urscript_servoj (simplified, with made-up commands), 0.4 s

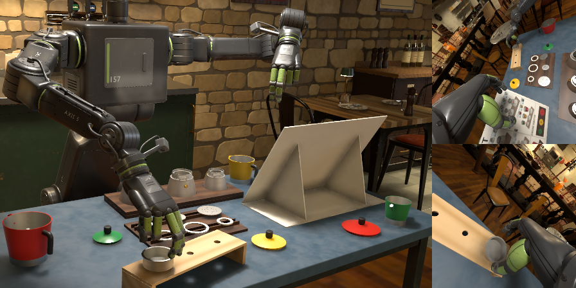R joints 83 34 -100 55 81 -37 18, 691 -262 104, 3 0 -100, 98 18 3, 74, tips 15 2 124, 24 91 126, 6 91 125, -9 40 66, -22 39 59. L joints 94 66 -73 103 104 -74 -10, 471 253 332, -1 0 -100, -64 77 1, 63, tips 15 -7 125, 24 -86 125, 7 -86 125, -10 -40 66, -22 -39 60. Torso joints 474. Base. Camera 1501 -795 567, -75 61 -26, 62 78 6
right: servoj([1.4429, 0.5936, -1.7487, 0.9643, 1.4195, -0.6475, 0.3142])
right: rq_move(59)
right: set_thumb([0.015, 0.002, 0.124])
right: set_index([0.024, 0.091, 0.126])
right: set_middle([0.006, 0.091, 0.125])
right: set_ring([-0.009, 0.040, 0.066])
right: set_little([-0.022, 0.039, 0.059])
left: servoj([1.6387, 1.1470, -1.2705, 1.8063, 1.8075, -1.2850, -0.1823])
left: rq_move(86)
left: set_thumb([0.015, -0.007, 0.125])
left: set_index([0.024, -0.086, 0.125])
left: set_middle([0.007, -0.086, 0.125])
left: set_ring([-0.010, -0.040, 0.066])
left: set_little([-0.022, -0.039, 0.060])
set_torso([0.474])
set_base([0.000, 0.000, 0.0000])

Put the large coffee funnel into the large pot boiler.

right: servoj([1.4381, 0.5969, -1.7516, 0.9739, 1.4086, -0.6418, 0.3273])
right: rq_move(58)
right: set_index([0.024, 0.092, 0.126])
right: set_ring([-0.009, 0.041, 0.065])
right: set_little([-0.021, 0.039, 0.059])
left: set_little([-0.021, -0.040, 0.059])
set_base([0.000, 0.000, -0.0003])
